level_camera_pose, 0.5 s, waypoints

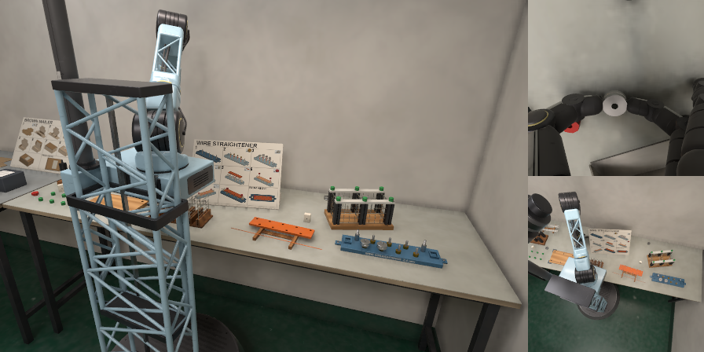R -447 640 1449, 0 100 1, 55 -1 83, 29, tips 0 -29 158, 30 111 168, 0 23 160, -30 111 168. Base. Camera 653, 1 36 93, 100 -2 0
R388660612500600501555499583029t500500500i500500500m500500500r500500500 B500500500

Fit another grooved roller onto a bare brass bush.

R388658612500600501555499583014t500505498i500487507m500492497r500487507
